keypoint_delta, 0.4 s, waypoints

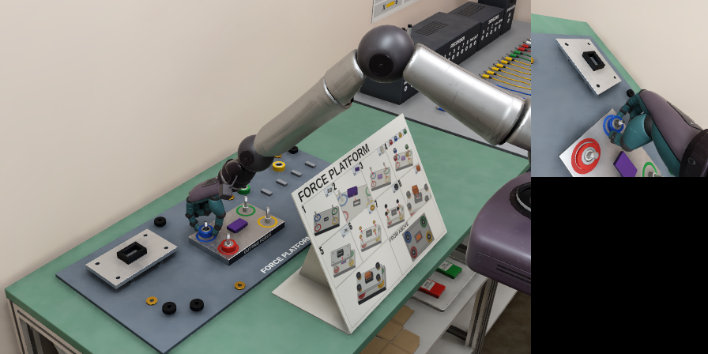R -125 902 1226, 0 100 0, -95 0 32, 16, tips 15 25 124, 15 66 125, 6 45 62, -10 42 56, -22 42 51. Base. Camera 951, 1 53 85, 100 -1 0

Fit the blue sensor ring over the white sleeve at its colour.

R500506500486500505515500495t502517496i502485495m500500500r500500500l500500500
